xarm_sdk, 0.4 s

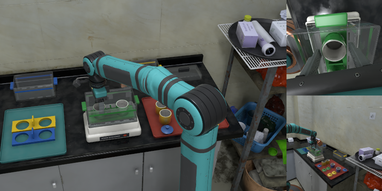R 434 441 869, 0 0 -100, 86 51 0, 64. Base. Camera -653 77 1893, 75 12 -65, 18 -98 2
arm.set_servo_cartesian([433.8, 441.2, 869.3, -179.9, -0.1, 120.9])
arm.set_gripper_position(495)
base.move(0.0, 0.0, 0.0)

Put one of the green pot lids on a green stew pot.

arm.set_servo_cartesian([443.3, 397.5, 947.1, -179.9, -0.1, 120.3])
arm.set_gripper_position(254)
base.move(-0.1, -0.2, 0.0)
